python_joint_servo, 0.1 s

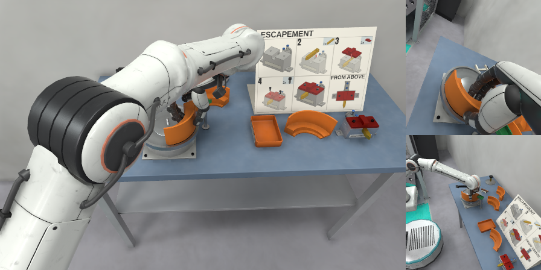R joints 27 45 62 6 100 -140, 684 -179 986, -1 2 -100, 28 96 2, 27, tips 20 43 176, 33 91 178, 9 91 178, -14 61 79, -31 59 72. Torso joints 522. Base. Camera 125 -276 1538, 67 6 -74, 8 -100 -1
arm.servo_j([0.479, 0.793, 1.087, 0.111, 1.746, -2.447])
arm.gripper.move(0.027)
arm.move_thumb(0.020, 0.043, 0.176)
arm.move_index(0.033, 0.091, 0.178)
arm.move_middle(0.009, 0.091, 0.178)
arm.move_ring(-0.014, 0.061, 0.079)
arm.move_little(-0.031, 0.059, 0.072)
torso.move(0.522)
base.move(0.000, 0.000, 0.000)

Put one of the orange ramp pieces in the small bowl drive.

arm.servo_j([0.484, 0.794, 1.090, 0.112, 1.745, -2.453])
arm.gripper.move(0.012)
arm.move_thumb(0.023, 0.076, 0.164)
arm.move_index(0.031, 0.075, 0.173)
arm.move_middle(0.008, 0.073, 0.170)
arm.move_ring(-0.015, 0.061, 0.079)
arm.move_little(-0.030, 0.059, 0.073)
